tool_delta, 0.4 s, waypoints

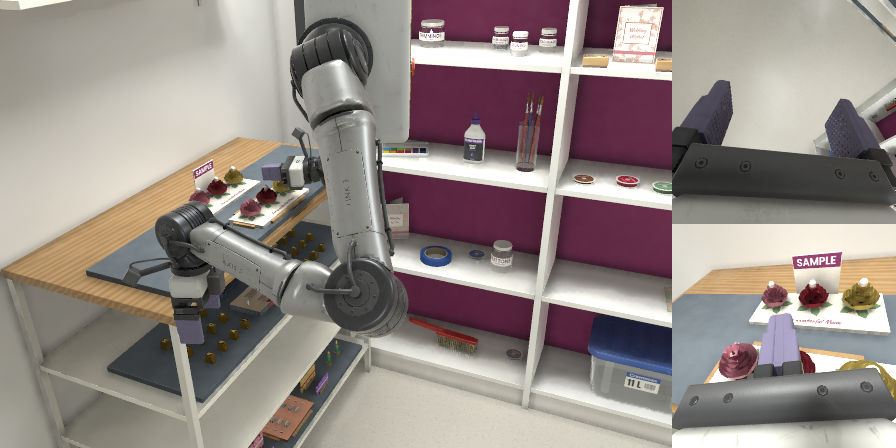R -206 629 1577, -99 6 13, 13 1 99, 0. L -257 630 916, 0 100 0, 10 0 100, 94. Base. Camera 742, -2 45 89, 100 4 0

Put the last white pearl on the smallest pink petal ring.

R504567501503433498523 L501501500 B500500500
